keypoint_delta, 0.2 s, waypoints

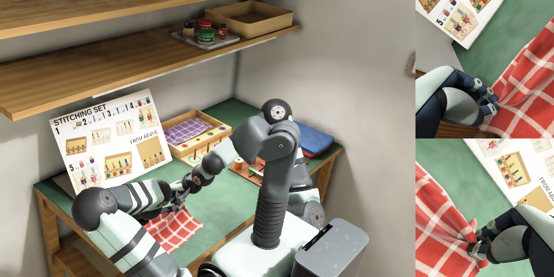R -36 917 1086, 0 100 0, -71 0 71, 0, tips 12 28 106, 21 41 105, 3 41 106, -8 36 47. L -160 918 947, 0 100 0, 72 0 -70, 0, tips 13 -34 103, 20 -44 105, 4 -42 104, -8 -36 47. Base. Camera 976, 4 51 86, 100 -7 0

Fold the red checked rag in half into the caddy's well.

R501493500497500501497499501t502521493i497492496m501491495r500500500 L501493499497500502497499502t501491496i499505497m500504498r500500500 B500500500
